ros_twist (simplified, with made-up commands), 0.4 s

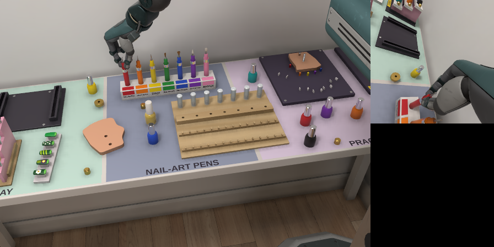R 483 544 102, 0 0 -100, 63 77 0, 0, tips 16 37 124, 16 56 126, 7 45 63. Base. Camera -391 500 674, 72 -9 -68, -17 -98 -5

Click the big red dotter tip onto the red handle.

twist: {linear: {x: 0.000, y: -0.004, z: -0.030}, angular: {x: 0.00, y: 0.00, z: 0.00}}
gripper: {position: 0.000}
thumb: {thumb_x: 0.000, thumb_y: 0.000, thumb_z: 0.000}
index: {index_x: 0.000, index_y: 0.000, index_z: 0.000}
middle: {middle_x: 0.000, middle_y: 0.000, middle_z: 0.000}
cmd_vel: {linear: {x: 0.000, y: 0.000}, angular: {z: 0.000}}
